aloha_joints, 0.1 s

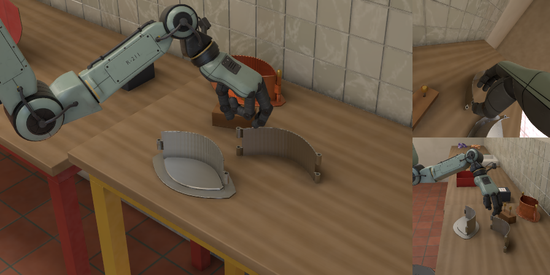R joints -3 11 104 -26 -86 48, 634 -40 115, 8 5 -100, 67 -74 1, 44, tips 19 25 148, 31 88 150, 8 88 150, -13 48 80. Torso joints 768. Camera 45 -1173 928, 33 76 -56, 91 -42 -3
[-0.060, 0.192, 1.812, -0.448, -1.502, 0.841, 0.38, 0.019, 0.025, 0.148, 0.031, 0.088, 0.150, 0.008, 0.088, 0.150, -0.013, 0.048, 0.080, 0.768]

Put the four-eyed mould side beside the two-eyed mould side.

[-0.089, 0.232, 1.751, -0.530, -1.556, 1.004, 0.39, 0.019, 0.024, 0.149, 0.031, 0.088, 0.150, 0.008, 0.088, 0.150, -0.014, 0.049, 0.079, 0.768]
